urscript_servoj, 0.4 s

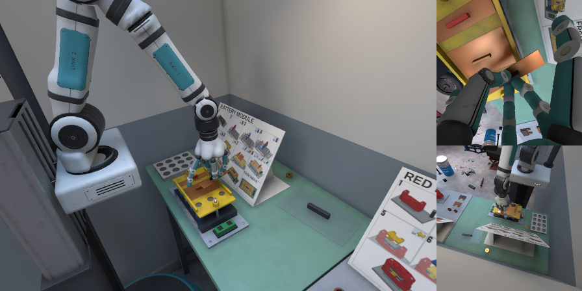R joints 15 14 137 1 28 60, 404 -87 151, 1 0 -100, 25 -97 0, 3, tips 0 -9 146, 89 -29 145, 6 8 146, -6 8 147, -89 -29 145. Torso joints 801. Base. Camera 124 -721 656, 38 78 -49, 87 -48 -10
servoj([0.2548, 0.2506, 2.3976, 0.0186, 0.4814, 1.0425])
rq_move(250)
set_thumb([0.000, -0.009, 0.146])
set_index([0.089, -0.029, 0.145])
set_middle([0.006, 0.008, 0.146])
set_ring([-0.006, 0.008, 0.147])
set_little([-0.089, -0.029, 0.145])
set_torso([0.801])
set_base([0.000, 0.000, 0.0000])

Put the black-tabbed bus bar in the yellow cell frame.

servoj([0.3899, 0.2980, 2.4635, 0.0151, 0.3796, 1.1309])
rq_move(255)
set_thumb([0.000, 0.006, 0.136])
set_index([0.090, -0.030, 0.145])
set_middle([-0.002, -0.002, 0.139])
set_ring([0.003, -0.004, 0.138])
